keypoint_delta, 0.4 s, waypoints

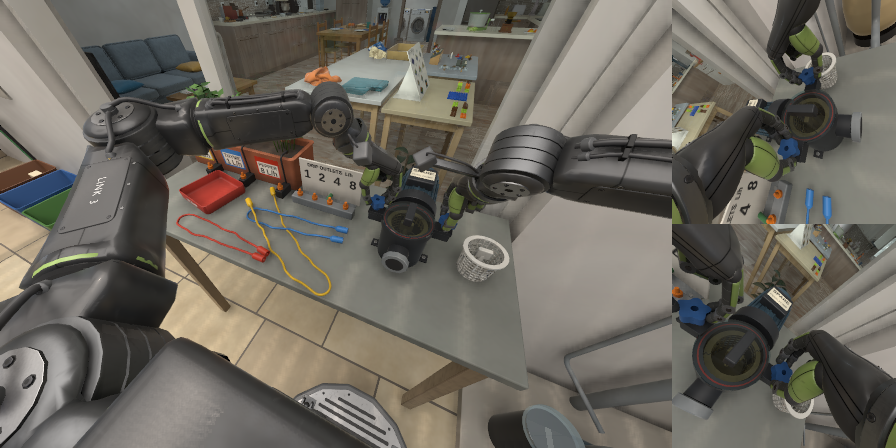R 236 332 332, 1 100 0, 36 0 93, 26, tips 17 26 124, 24 66 125, 6 69 125, -10 40 59, -21 40 54. L 95 328 396, 0 100 0, -96 0 -28, 27, tips 14 -26 124, 25 -67 126, 6 -67 125, -10 -40 59, -21 -40 54. Base. Head 24 46. Camera 482, 0 72 69, 100 0 0

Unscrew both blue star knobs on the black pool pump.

R501499499526501514473501488t499527490i498487496m500486495r500501498l500501498 L501499501526501486473501512t504472490i497516495m500513495r500499498l500499497 B500501500
